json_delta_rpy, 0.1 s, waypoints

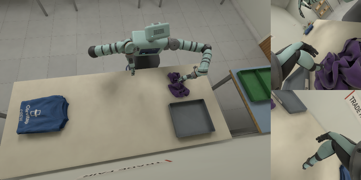R 391 -202 252, 0 0 -100, 100 8 0, 81, tips 12 -11 103, 18 89 104, 4 89 105. L 477 250 118, 2 -21 -98, -11 97 -21, 37, tips 13 -14 104, 18 -64 105, 3 -64 105. Base. Camera 980 -313 1202, -39 11 -92, 13 99 6

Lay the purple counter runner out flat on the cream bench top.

{"right": {"position": {"x": -0.4, "y": -0.5, "z": 0.4}, "rotation": {"roll": 0.1, "pitch": -0.1, "yaw": 0.0}, "thumb": {"thumb_x": 0.1, "thumb_y": -0.1, "thumb_z": 0.3}, "index": {"index_x": 0.2, "index_y": -0.7, "index_z": -0.1}, "middle": {"middle_x": 0.0, "middle_y": 0.3, "middle_z": 0.0}}, "left": {"position": {"x": -41.0, "y": -4.6, "z": 0.0}, "grip": 0.38, "thumb": {"thumb_x": 0.0, "thumb_y": -5.5, "thumb_z": 0.0}, "index": {"index_x": 0.0, "index_y": 3.1, "index_z": 0.0}, "middle": {"middle_x": 0.0, "middle_y": 1.0, "middle_z": 0.0}}, "base": {"forward": 0.2, "left": 0.3, "turn_left": 0.0}}
